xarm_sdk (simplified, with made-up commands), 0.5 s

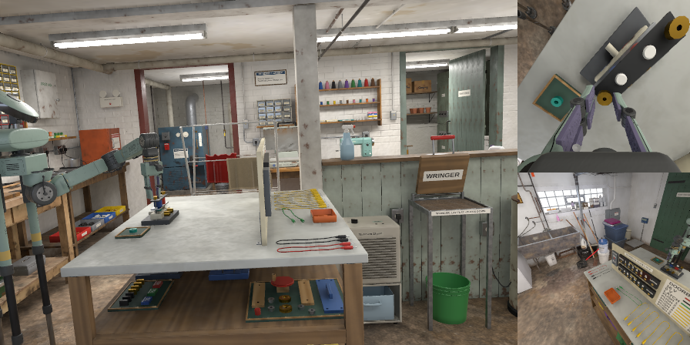R 749 -50 1000, 0 0 -100, 78 62 0, 30. Base. Camera 1144 -1887 1316, 5 99 -13, 100 -6 -6
arm.set_servo_cartesian([748.9, -49.7, 1000.0, -179.9, -0.2, 128.3])
arm.set_gripper_position(213)
base.move(0.0, 0.0, 0.0)

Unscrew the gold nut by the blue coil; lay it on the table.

arm.set_servo_cartesian([749.4, -49.5, 999.7, -180.0, -0.1, 61.2])
